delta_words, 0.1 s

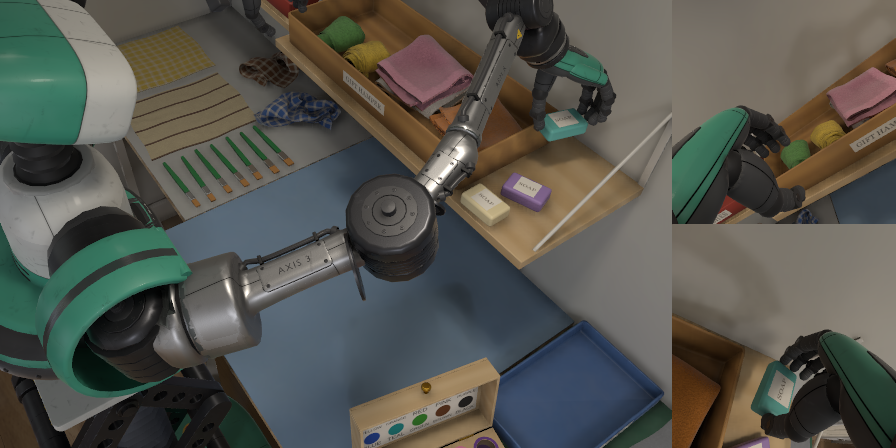R 341 604 757, 9 99 -9, 94 -6 33, 61, tips 15 11 125, 21 87 125, 4 88 125, -13 82 121, -27 83 109. L -80 571 970, 36 90 24, -75 43 -50, 49, tips 15 -15 124, 21 -79 125, 4 -79 126, -13 -80 121, -28 -82 109. Base. Camera 1092, 1 75 67, 100 -1 0

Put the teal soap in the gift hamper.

R left 21 up 8 away 20 ccw 3 close 15t500513499i500491500m500495500r500500500l500500500 L right 0 open 1t500500500i500500500m500501500r500500500l500500500 B500500500
